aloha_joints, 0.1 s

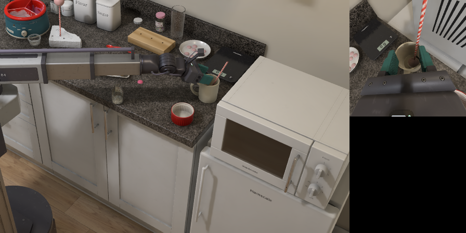R joints 52 151 151 19 -28 159, 603 -662 122, 66 -60 -45, -67 -74 0, 50. Torso joints 644. Base. Camera -852 -1337 1359, 64 36 -68, 53 -85 6
[0.908, 0.151, 0.151, 0.336, -0.493, 2.767, 0.53, 0.644, 0.000, 0.000, 0.000]

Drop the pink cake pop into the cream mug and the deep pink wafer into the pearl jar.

[0.917, 0.133, 0.133, 0.352, -0.496, 2.749, 0.53, 0.644, 0.000, 0.000, 0.000]
